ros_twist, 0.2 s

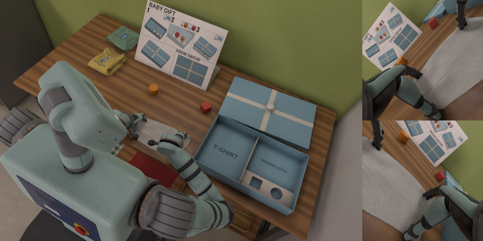R 396 -95 12, 1 0 -100, 100 0 1, 81, tips 13 -11 103, 18 89 104, 3 91 105. L 388 93 12, 1 0 -100, -100 0 -1, 81, tips 13 11 103, 18 -89 104, 3 -92 105. Base. Camera -87 -298 994, 51 21 -83, 47 -88 7

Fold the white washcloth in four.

right_twist: {linear: {x: -0.005, y: 0.001, z: -0.001}, angular: {x: 0.00, y: 0.00, z: 0.00}}
right_gripper: {position: 0.081}
right_thumb: {thumb_x: 0.000, thumb_y: 0.000, thumb_z: 0.000}
right_index: {index_x: 0.000, index_y: 0.000, index_z: 0.000}
right_middle: {middle_x: 0.000, middle_y: -0.005, middle_z: 0.000}
left_twist: {linear: {x: -0.003, y: 0.002, z: 0.001}, angular: {x: 0.00, y: 0.00, z: 0.00}}
left_gripper: {position: 0.081}
left_thumb: {thumb_x: 0.000, thumb_y: 0.000, thumb_z: 0.000}
left_index: {index_x: 0.000, index_y: 0.000, index_z: 0.000}
left_middle: {middle_x: 0.000, middle_y: 0.007, middle_z: -0.003}
cmd_vel: {linear: {x: 0.000, y: 0.000}, angular: {z: 0.00}}
